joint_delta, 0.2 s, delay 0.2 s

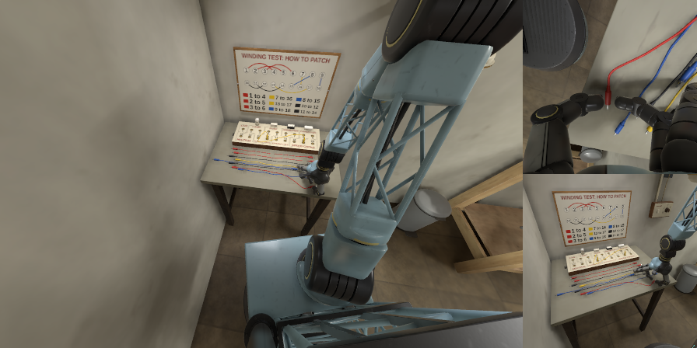R joints 21 24 3 141 3 12 -28, 464 -125 16, 7 1 -100, 99 12 7, 16, tips 0 -21 157, 30 124 158, 0 18 159, -30 124 158. Torso joints 445. Base. Camera 12 195 787, 58 -7 -81, -12 -99 0

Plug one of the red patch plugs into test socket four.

R502532501500497466497495t500502499i500498502m500495499r500498502 B500500500
